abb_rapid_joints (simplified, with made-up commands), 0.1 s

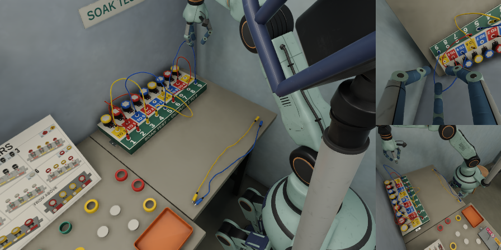R joints 22 32 46 4 91 -51, 553 -210 257, 0 -1 -100, 87 49 0, 36, tips 0 -26 147, 21 12 147, -23 13 147. Torso joints 169. Base. Camera -1 489 781, 43 -49 -76, -77 -64 -3
MoveAbsJ [21.7,32.3,46.3,3.7,90.9,-50.9], v10, fine, tool0;
g_MoveTo 35.7;
Set_thumb [0.0,-26.4,146.6];
Set_index [21.3,12.5,146.6];
Set_middle [-23.0,13.1,146.6];
Set_torso [168.6];
Set_base [0.0,0.0,0.0];

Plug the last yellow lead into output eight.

MoveAbsJ [21.7,32.5,45.1,3.7,91.9,-50.8], v50, fine, tool0;
g_MoveTo 35.6;
Set_thumb [0.0,-26.7,146.6];
Set_index [21.3,12.7,146.7];
Set_middle [-22.6,13.3,146.7];
Set_base [0.1,0.0,0.0];
